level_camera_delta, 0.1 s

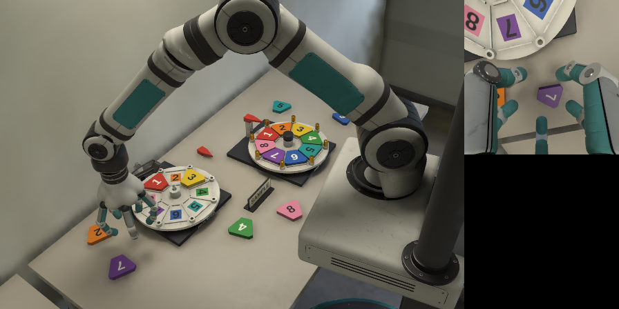R -308 803 746, 1 100 1, -28 1 -96, 72, tips 0 -44 146, 41 -14 147, 26 36 146, -26 36 146, -41 -14 147. Base. Camera 912, -5 63 77, 100 7 0

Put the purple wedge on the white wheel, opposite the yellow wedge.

R482516474500450501499t500500500i500500500m500500500r500500500l500500500 B500500500
